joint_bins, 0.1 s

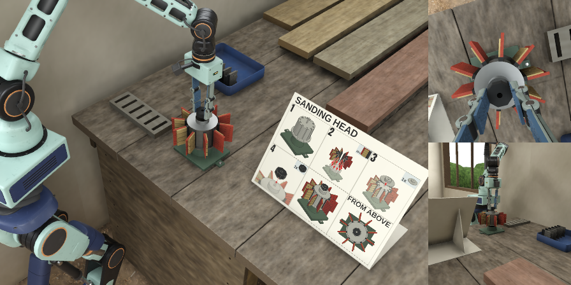R joints 9 39 -46 95 32 61 130, 418 -343 177, 0 1 -100, 26 97 1, 36. Torso joints 364. Base. Camera -579 -928 1105, 65 35 -68, 50 -87 3

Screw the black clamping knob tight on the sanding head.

125 132 121 127 134 131 157 48 128 128 128 128
